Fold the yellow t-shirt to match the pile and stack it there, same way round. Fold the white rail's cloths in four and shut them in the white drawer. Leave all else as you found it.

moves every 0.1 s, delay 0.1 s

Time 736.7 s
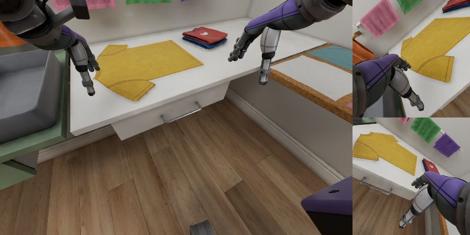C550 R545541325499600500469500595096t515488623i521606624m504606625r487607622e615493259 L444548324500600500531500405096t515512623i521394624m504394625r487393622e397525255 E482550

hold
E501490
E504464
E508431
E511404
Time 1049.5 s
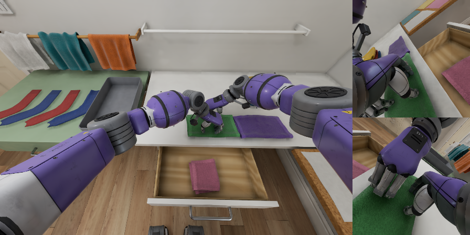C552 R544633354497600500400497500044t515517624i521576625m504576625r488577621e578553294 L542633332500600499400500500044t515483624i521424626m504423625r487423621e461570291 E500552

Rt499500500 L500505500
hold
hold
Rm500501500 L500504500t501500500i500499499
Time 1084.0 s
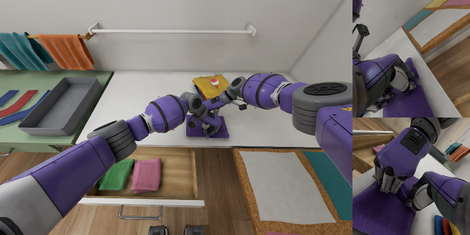C552 R541633353497600500400497500003t517534624i522551626m508552626r488547622e578550294 L540633331501600501400501501001t514465624i522448625m504449626r487451623e460575288 E500552

R501504500 Lm501514493
L498504498
Rm499485493 Lt505460479
R501503501 L498505499i497523488
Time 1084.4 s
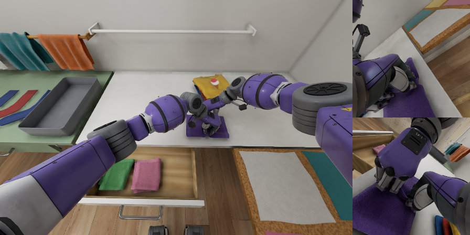C552 R541633353497600500400497500002t516534624i521552626m505551626r488547621e578550294 L540633331501600501400501500001t515465624i522448626m507449626r487451622e460575288 E500552

Rt504540480
Rm501486492
Ri497474486
hold
Rt504540479i497473486
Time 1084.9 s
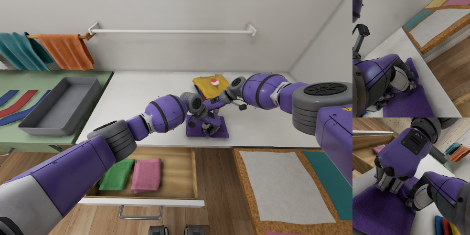C552 R541633353497600500400497499002t516534624i521552626m503550626r488547621e578550294 L540633331501600501400501500001t514465624i521448626m507449626r487451622e460575288 E500552

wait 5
L498504499
hold
hold
L498505499
hold
hold
R501499501 L498501500
R501495501 L498496500
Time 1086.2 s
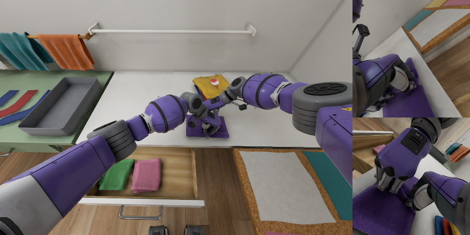C552 R541633353497600500400497499002t516534624i521552626m503550626r488547621e579550294 L540633331500600501400500501001t514465624i521448626m507449626r487451622e460574288 E500552

R501492501500500499500 L498493500
R501489501 L499490499
R500487500501501499500 L499488499499499500500
R500487500501501499500 L499487499
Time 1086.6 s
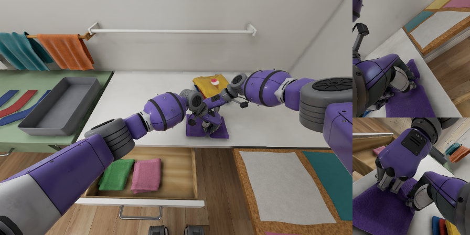C552 R540628352499600500400499500001t516534624i521552626m503550626r488547621e581546294 L540628331500600500400500500001t514465624i521448626m507449626r487451622e458573289 E500552

R501486501 L500487500
R501486501500500499500 L500487500500500501500
R500484501 L500485500
R500483500500500499500 L499484500
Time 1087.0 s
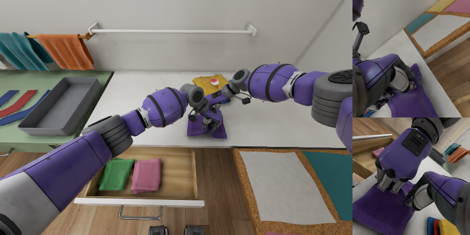C552 R540623352499600500400499500001t516534624i521552626m503550626r488547621e584541294 L540623331499600500400499500001t514465624i521448626m507449626r487451622e457571291 E500552

R501482500501500499500 L500483499
R500481499 L500481499
R500479499 L500480499
R501478499 L500480498
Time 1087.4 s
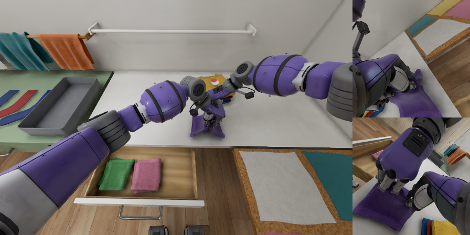C552 R541613352500600501400500500001t516534624i521552626m503550626r488547621e587535293 L540614331500600500400500500001t514465624i521448626m507449626r488451622e455569292 E500552

R500480499 L500480498
R500482498 L500482497
R500485496 L500486496499499500500
R500489494 L500489494
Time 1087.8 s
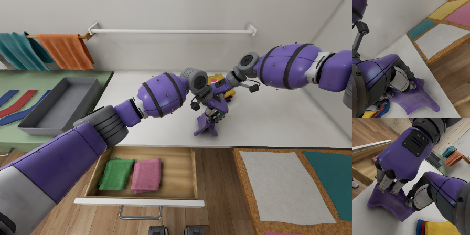C552 R541606350500600501400500500001t516534624i521552626m503550626r488547621e590530291 L540607329500600499400500499001t514465624i521448626m507449626r488451622e454567294 E500552

R501492489 L501491489
R501493484 L501493484
R501493480 L501494479e491501499
R500494476 L501494476
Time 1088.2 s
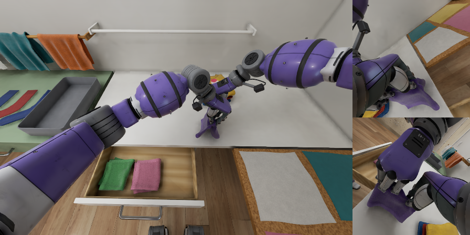C552 R541603343500600501400500500001t516534624i521552626m503550626r488547621e596526287 L540603322500600499400500499001t514465624i521448626m507449626r488451622e451567294 E500552

R501495474 L501495474
R501497474 L501497473
R501498474 L501498474
R501499475e512492488 L502499475
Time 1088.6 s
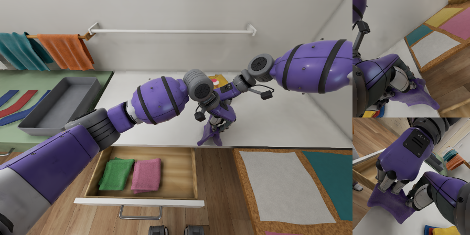C552 R541602333500600501400500500001t516534624i521552626m503550626r488547621e603523281 L541602312500600499400500499001t514465624i521448626m507449626r488452622e448569292 E500552

R501500476 L501501476
R501502475 L501502475
R501502475e514503484 L501501474
R501502476e514509484 L502502475
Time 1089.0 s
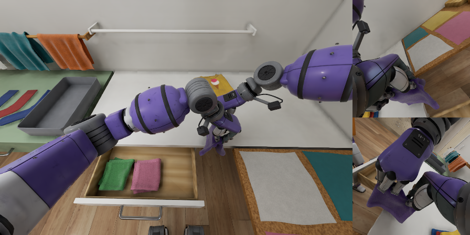C552 R542602323500600501400500500001t516534624i521552626m503550626r488547621e608521275 L541602302499600499400499499001t514465624i521448626m507449626r488452622e447572290 E500552

R502503475e514509483 L502503475
R502504477 L501504476
R501503478 L501503477
R501504479e508505488 L501504479500500500500
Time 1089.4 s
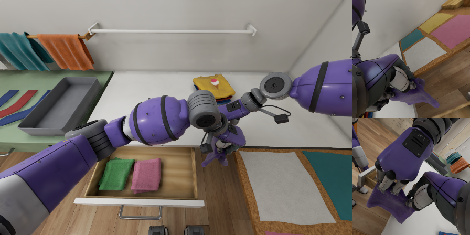C552 R542604311500600501400500500001t516534624i521552626m503550626r488547621e613523269 L542604291499600499400499499001t514465624i521448626m507449626r488452622e447575288 E500552

R501505481e509508487 L501504481
R502506483e507507489 L502505483
R502508486e505505492 L502508485
R501511487 L501511486
